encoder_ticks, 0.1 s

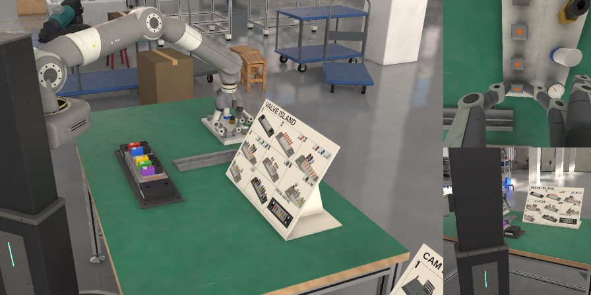R joints 21 73 -13 53 -2 65 -5, 707 -324 40, 0 0 -100, 69 -73 0, 23, tips 0 -25 176, 30 116 164, 0 22 178, -30 121 160. Torso joints 865. Base. Camera -970 -951 809, 84 33 -42, 37 -93 0
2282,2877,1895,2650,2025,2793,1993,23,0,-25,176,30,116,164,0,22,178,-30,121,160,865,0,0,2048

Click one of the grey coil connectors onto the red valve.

2282,2878,1895,2650,2025,2792,1993,8,0,-22,175,30,120,160,0,19,177,-30,117,163,865,0,0,2048
